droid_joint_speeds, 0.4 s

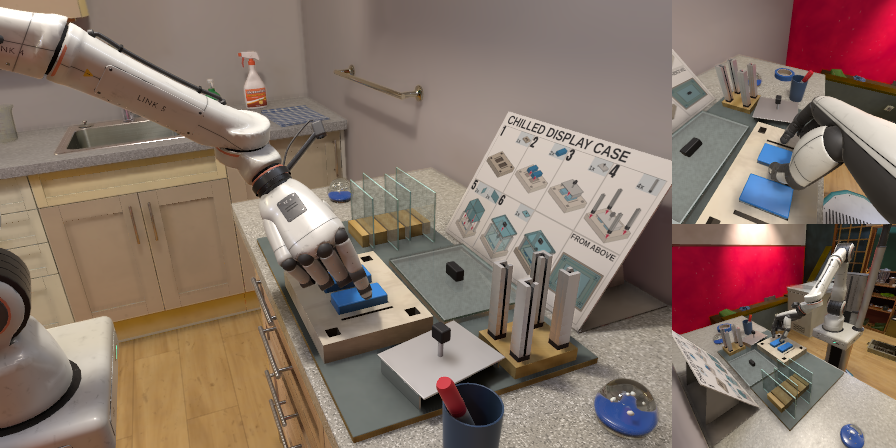R joints -9 1 124 -72 61 128, 590 -76 1000, 45 -1 -89, -4 -100 0, 26, tips 22 34 177, 22 99 178, 9 64 89, -15 61 80, -31 59 72. Torso joints 483. Base. Camera 333 -742 1430, 29 86 -42, 94 -35 -6

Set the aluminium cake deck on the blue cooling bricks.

[0.00, -0.06, -0.05, 0.04, 0.08, -0.14, 0.72, -0.003, -0.015, 0.000, -0.003, 0.016, 0.000, 0.000, -0.003, 0.033, 0.000, -0.007, 0.025, 0.000, -0.008, 0.024, 0.000, 0.000, 0.000, 0.000]
